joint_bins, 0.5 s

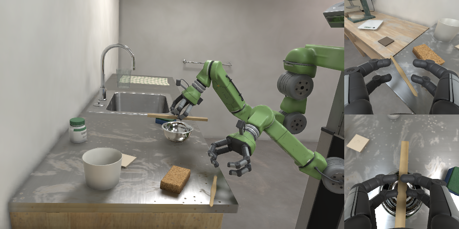R joints 8 -7 86 61 46 -130 138, 601 -274 112, 58 -10 -81, -16 -99 0, 5, tips 18 -15 127, 18 6 126, -18 16 131, -18 -15 130. L joints -36 -26 75 78 -19 -108 171, 553 105 71, 77 43 -47, 49 -87 0, 41, tips 18 29 131, 18 -28 131, -18 -28 131, -18 28 130. Torso joints 598. Camera 914 738 454, -28 -91 -30, -96 26 8

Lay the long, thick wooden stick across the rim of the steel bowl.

128 123 130 131 130 127 126 10 128 128 128 128 128 128 128 128 128 128 128 128 128 128 128 128 128 128 128 84 128 128 128 128 128 128 128 128 128 128 128 128 128
